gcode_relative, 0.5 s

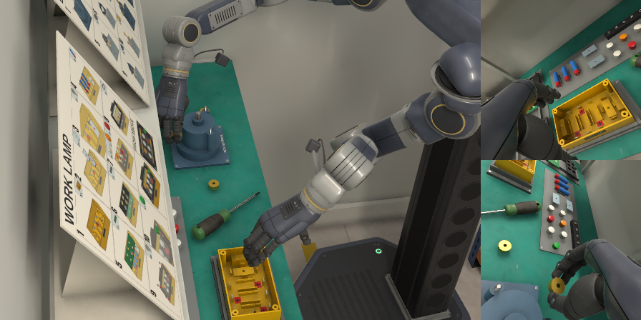R 535 -175 880, 0 0 -100, 48 88 0, 17, tips 15 31 124, 23 63 125, 6 63 125, -10 43 56, -22 42 51. L 426 247 939, 0 0 -100, -100 0 0, 96, tips 15 12 123, 21 -106 124, 4 -106 125, -13 -107 122, -28 -104 102. Base. Camera 794 1168 2146, -21 -68 -70, -96 27 3

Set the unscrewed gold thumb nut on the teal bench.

T1 G91 G1 X11.0 Y36.1 Z-43.5 A-0.1 B-0.1 C-19.2 S2.4
T1 M100 (thumb) 1.1 1.1 0.0
T1 M100 (index) -0.1 -1.2 0.3
T1 M100 (middle) 0.0 -0.9 -0.9
